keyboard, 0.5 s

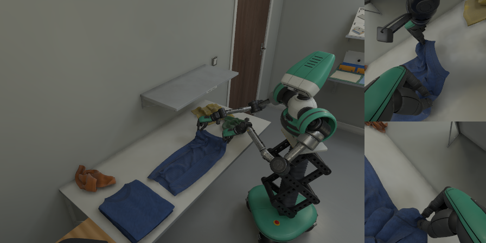R 107 1085 1620, -33 94 6, -93 -34 15, 0, tips 16 38 125, 16 54 126, 6 45 63, -10 42 56, -22 42 51. L 293 1083 1467, -6 99 10, 88 10 -47, 0, tips 14 -39 125, 16 -54 126, 6 -45 63, -10 -42 57, -22 -41 51. Base. Camera 1170, -1 53 85, 100 2 0

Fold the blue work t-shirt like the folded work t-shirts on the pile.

R> a17 r30 s26 i1 q8 j8 L> a17 r30 s27 i2 e1 ring 0 -2 -1
